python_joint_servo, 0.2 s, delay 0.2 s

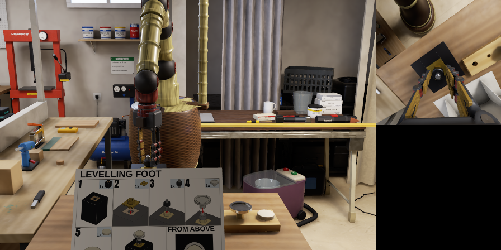R joints -8 28 27 81 0 44 27, 657 91 202, -1 0 -100, 32 95 0, 42. Torso joints 412. Camera 1952 456 666, -96 -16 -25, -17 99 0
arm.servo_j([-0.141, 0.494, 0.468, 1.417, 0.004, 0.766, 0.467])
arm.gripper.move(0.042)
torso.move(0.412)

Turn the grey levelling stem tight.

arm.servo_j([-0.139, 0.491, 0.473, 1.414, 0.010, 0.766, -0.418])
